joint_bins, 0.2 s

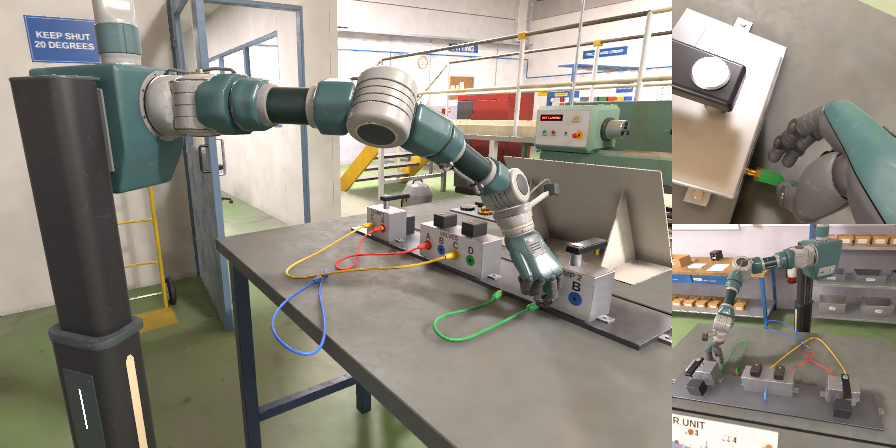R joints 88 96 -123 62 -99 54 -59, 261 -776 50, 39 1 -92, -70 -64 -31, 14, tips 3 33 122, 25 60 125, 7 64 126, -10 42 56, -22 41 52. Torso joints 806. Base. Camera -625 -676 415, 91 33 -26, 34 -94 -2

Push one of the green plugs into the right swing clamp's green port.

128 128 128 128 128 128 128 66 133 127 128 128 130 128 128 128 128 128 127 131 128 126 130 128 128 128 128
